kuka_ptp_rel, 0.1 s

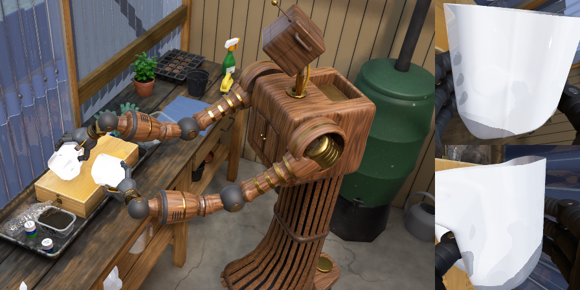R joints 60 -5 54 -24 -74 34, 869 -257 246, 64 -31 -71, 58 -41 70, 62, tips 0 -43 144, 23 37 146, 0 37 147, -23 37 146. L joints 48 -11 49 -108 78 -114, 714 -107 207, 10 -98 -16, -52 -19 83, 90, tips 0 55 145, 23 -53 147, 0 -53 147, -23 -50 147. Torso joints 789. Camera 1011 1362 1504, -35 -72 -60, -92 38 8

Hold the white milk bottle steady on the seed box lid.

R: PTP_REL {A1 -0.77, A2 -0.01, A3 0.49, A4 -1.70, A5 -1.22, A6 7.16}
R: GRIP(46.8)
L: PTP_REL {A1 0.58, A2 0.17, A3 -1.31, A4 0.51, A5 -2.81, A6 -0.69}
L: GRIP(75.3)
